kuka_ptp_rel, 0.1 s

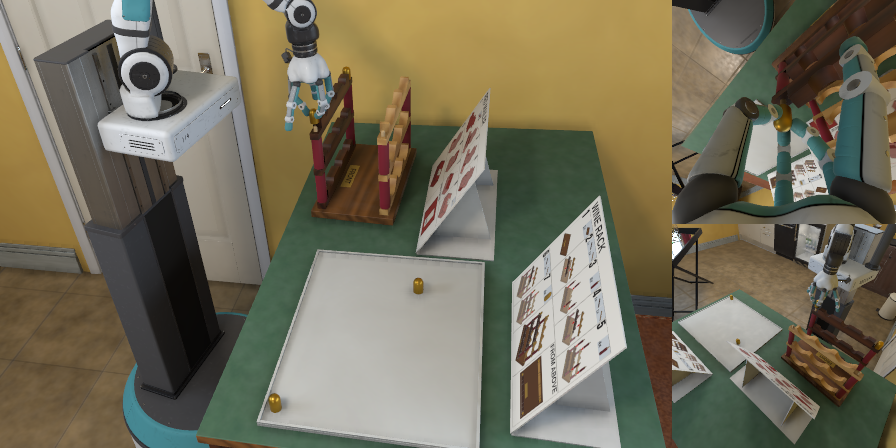R joints -32 3 133 -5 42 32, 387 190 313, 6 -3 -100, 100 6 6, 17, tips 0 -17 145, 92 -30 144, 9 13 146, -10 14 146, -91 -30 145. Torso joints 862. Base. Camera 1048 -1117 1043, -35 72 -60, 92 38 -7

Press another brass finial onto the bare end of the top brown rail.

PTP_REL {A1 0.01, A2 0.56, A3 0.07, A4 -0.06, A5 -0.63, A6 0.06}
GRIP(13.3)
